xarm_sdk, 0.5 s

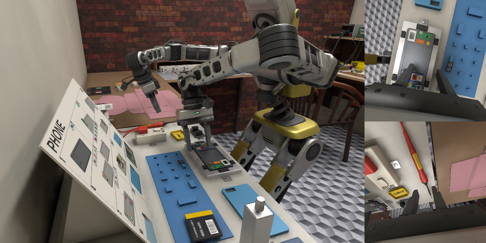R 465 -158 87, -34 4 -94, -11 -99 0, 33. L 419 128 45, -2 33 -94, 99 -10 -6, 56. Base. Camera 743 719 409, -38 -84 -39, -91 41 0
right.set_servo_cartesian([465.0, -157.6, 87.0, -179.9, 20.0, -6.2])
right.set_gripper_position(255)
left.set_servo_cartesian([418.9, 128.2, 44.9, -176.5, -19.1, 82.9])
left.set_gripper_position(436)
base.move(0.0, 0.0, 0.0)

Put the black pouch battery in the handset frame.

right.set_servo_cartesian([465.0, -157.2, 87.1, -180.0, 20.0, -6.3])
left.set_servo_cartesian([468.0, 229.2, 46.9, -177.8, -11.2, 81.5])
left.set_gripper_position(529)
base.move(-0.2, 0.0, 0.0)
